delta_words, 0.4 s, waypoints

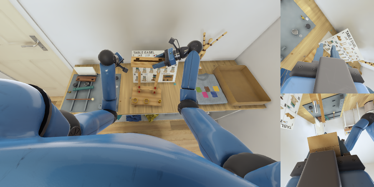R 92 467 478, -86 51 4, -5 0 -100, 54. L -143 517 529, 7 77 64, 75 -46 47, 27. Base. Camera 1593, 0 88 48, 100 0 0

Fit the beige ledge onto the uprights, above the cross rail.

R right 7 down 154 near 1 tipaway 0 close 10 L right 3 tipaway 0 B501499499
